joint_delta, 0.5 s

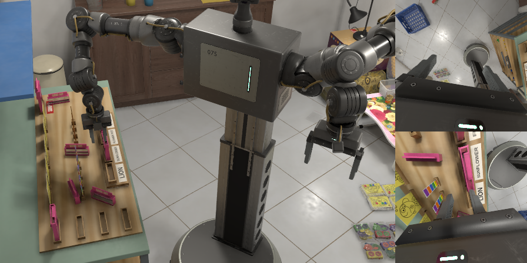R joints 55 87 -97 122 -53 -22 73, 248 -504 157, 0 0 -100, -70 71 0, 38. L joints -14 138 21 114 -68 42 138, 408 433 572, 0 0 -100, 0 -100 0, 110. Torso joints 924. Base. Camera 1414 578 1439, -69 -37 -62, -49 87 2

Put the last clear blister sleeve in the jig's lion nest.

R640333473354399571565500 L501501500499499501499500 T499 B500500500
